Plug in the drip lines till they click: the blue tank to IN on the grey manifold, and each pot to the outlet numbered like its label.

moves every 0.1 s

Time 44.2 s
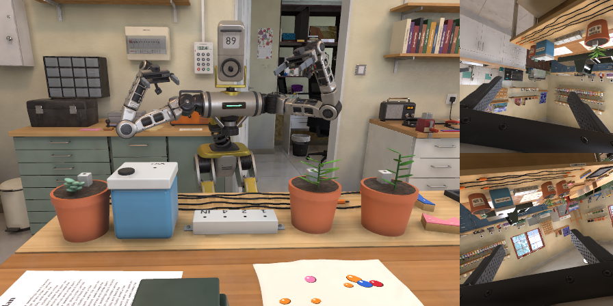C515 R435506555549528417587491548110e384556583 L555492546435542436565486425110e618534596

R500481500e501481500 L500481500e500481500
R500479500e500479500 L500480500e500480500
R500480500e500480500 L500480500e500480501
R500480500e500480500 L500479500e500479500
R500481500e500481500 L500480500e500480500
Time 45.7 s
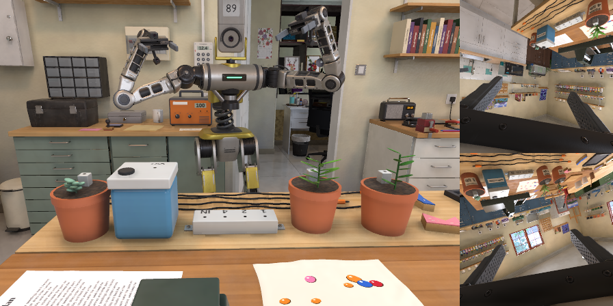C515 R435473555549528417587491548110e384524583 L555460546435542436565486425110e618502596

R500483500e502483499 L500483500e500483501
R500487500e504488499 L500487500e501486503
R500492500e503493499 L500492500e501491502
L500497500
hold
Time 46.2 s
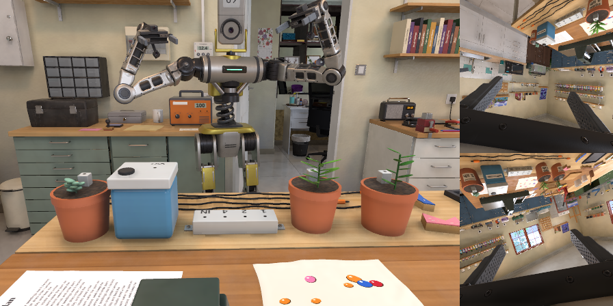C515 R435468555549528417587491548110e385518583 L555454546435542436565486425110e618496597

hold
hold
R500499500
B500500498
B500500488
B500500471
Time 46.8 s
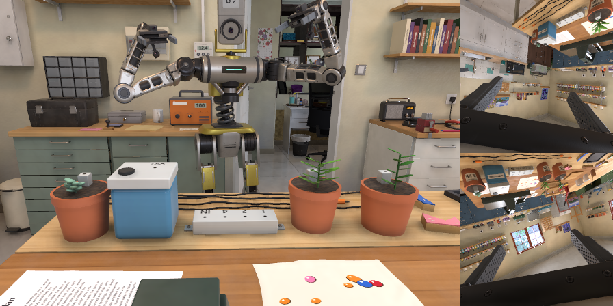C515 R434467556548528416588491547110e384518584 L554454546434542437564486424110e618496595

B500500454
L498500499 B500500444
R499500501 B500500443
B500500452
B500500467
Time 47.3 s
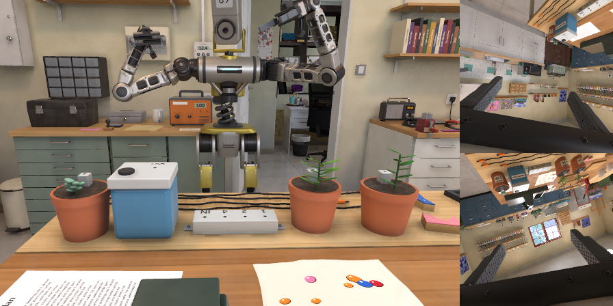C515 R419467571530528409595491528110e376518607 L534454536423542452547486413110e608495574

L501499501 B501500486
R501500499 L502500501 B507500498
L502500500 B519500502
R501500497 B532500501
B544500500
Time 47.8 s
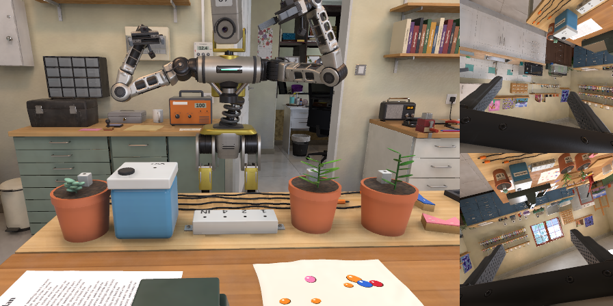C515 R418467562529527408596491527110e376518603 L533454527423542452546486413110e607495564

B553500499
B560500499
B562500500
B561500500
B557500500
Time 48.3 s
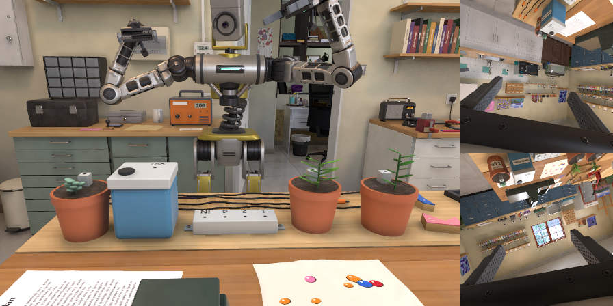C515 R419467529529528408596491527110e376518571 L534454494423542453546486412110e607495532

B551500500
B541500500
B529500500
B516500500
hold
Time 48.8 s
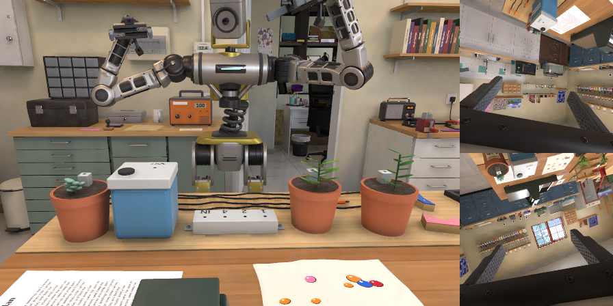C515 R419467512529528408596490527110e377518551 L534454476423542453546487412110e607495512

hold
hold
hold
hold
hold
hold
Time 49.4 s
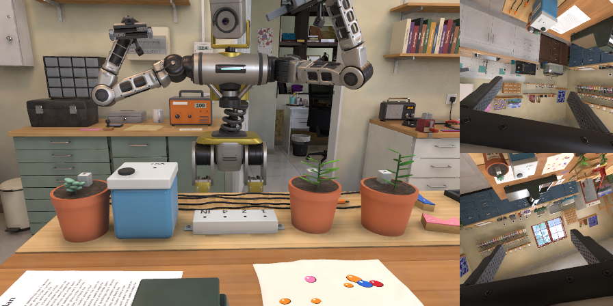C515 R419467513529528408596491527110e377518551 L534454477423542453546486412110e607495512

R500495498501498500500 L499507497500499498500
R499489496502494501500 L498516492501498494500
R497479491503490502500 L497529486502497490500
R495469485504486501500 L498539482503495486500
R494463478504484500500 L503546479503493484500
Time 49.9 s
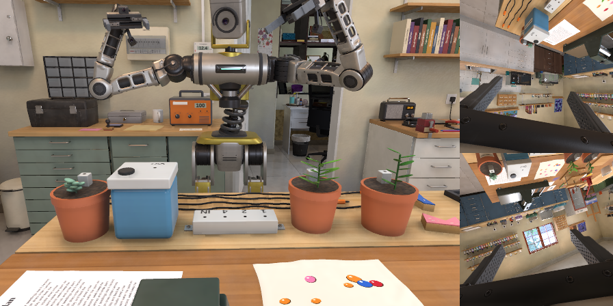C515 R418460510538532413592491537110e373509554 L533463473429551451548483414110e607497512

R492462471503485499500 L508549479503492484500
R492465464501487497500 L515550479503491485500
R491471459498488495500 L522548479502490487500
R492481453494489493500 L528545482502490489500
R493490450491491492500 L532543484502490491500
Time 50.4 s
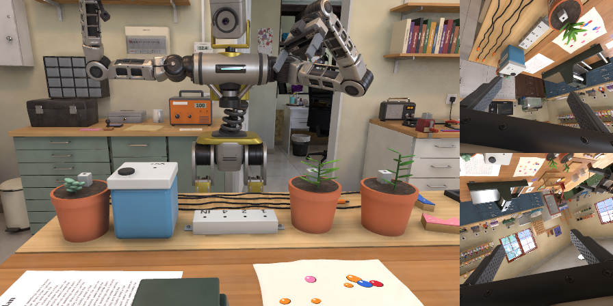C515 R414443492561531427579486560110e371490560 L540489461455569444555472421110e611503517

R494500453488493490500 L535541487501491492500
R494508458487495488500 L537541490501493493500
R494515464486498486500 L537540494502494495500
R494519469487501486500 L537540497503496496500
R495521473488503486500e504537497 L535541502503499496500
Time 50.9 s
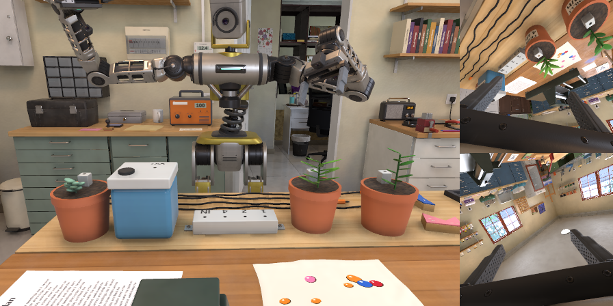C515 R410447467571498430569486571110e371498558 L562514456473577442562467428110e620508532

R496523475489504485500 L534542505503501498500
R498526476491506485500 L530543510504504501500
R501528475493507485500 L525543513504507504500
R505532473495509484500 L518541514502508509500
R508536472497510484500 L513536512500507514500
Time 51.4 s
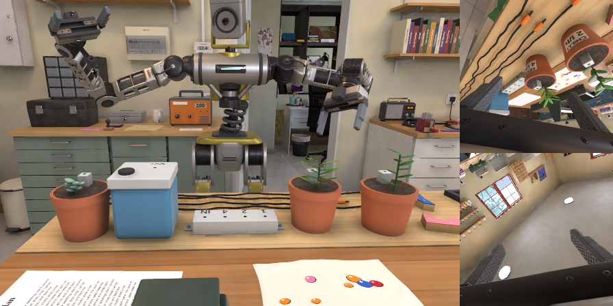C515 R409462453557468425572477565110e377520554 L576537461464578449556474421110e628505552

R512540472501510486500 L510528507497502517500
R514542473503510488500 L510520501495497517500
R514545477505511491500 L511514496495492515500
R513549481507512493500 L512511493495489513500
R511552487509512495500 L513511493495487512500
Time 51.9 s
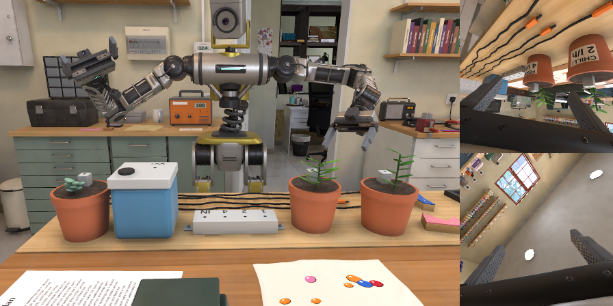C515 R416483441536462415577460550110e384532553 L582548461448563442566486426110e630498561

R510553492509513496500 L514512493496485510500
R507552498509515498500 L514512494497484509500
R505551502509516500500 L511512495497484509500
R504546506509516501500e501502503 L507511497497484509500
R503541509510516502500e504506501 L501508498496484509500
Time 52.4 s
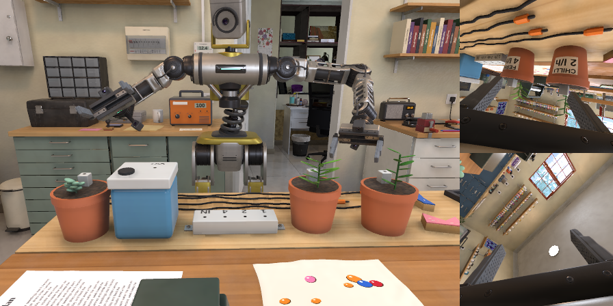C515 R420513439507477403585450517110e383532556 L589555458458548423587497451110e630498563

R503535510510516503500e505508498 L496504499495485509500
R504531510511515503500 L493500500494485509500
R505527510512514503500 L493496499493485508500
R506525510512513503500 L496495499493484506500
R508523510513512504500 L501495499495483504500
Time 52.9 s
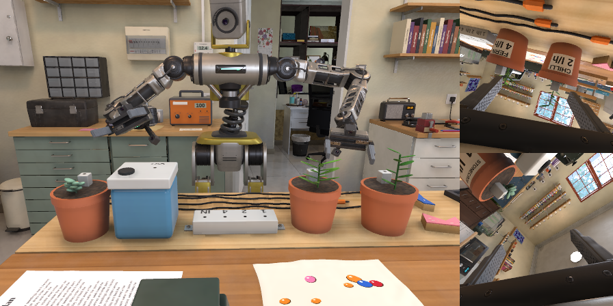C515 R423529445480498402588455483110e387537553 L586554457477533409597507478110e630502563

R508521509515511504500 L505496500496482503500
R509520509516510503500 L510499501499482502500
R509520509516510503500 L512502502501482501500e498509495
R508519509516509503500 L513503504504482500500
R507518510516508502500 L513504505506482499500
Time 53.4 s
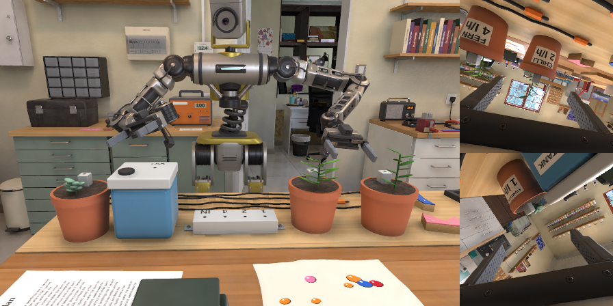C515 R428541450461524411584469456110e397545546 L591554458508533406599510512110e629507561

R505517511516509502500 L512505508507483499500
R504517511516509502500 L510504510508484500500
R502517511516509501500 L508503511510484501500
R501517513516509500500 L505501512511485501500
R501515514516509500500 L502498514511486502500
